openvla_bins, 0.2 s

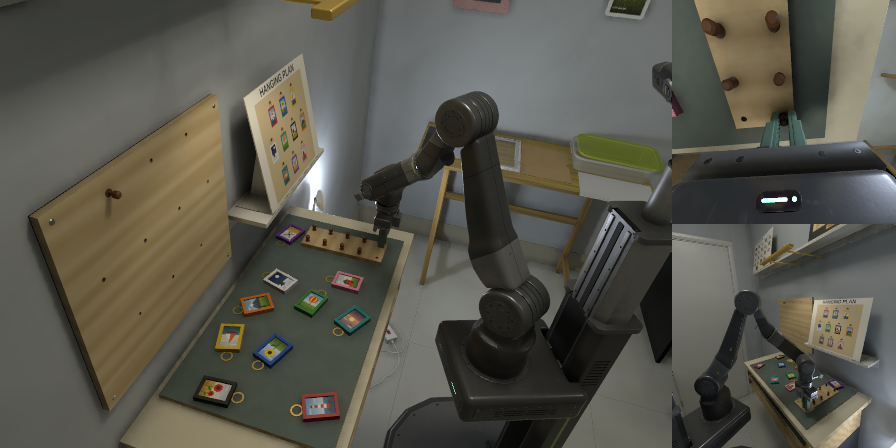R 141 55 1485, -6 80 59, 31 -55 78, 11. Base. Camera 953, 6 -81 -59

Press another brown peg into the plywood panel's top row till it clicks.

128 119 121 129 128 128 0 128 128 128
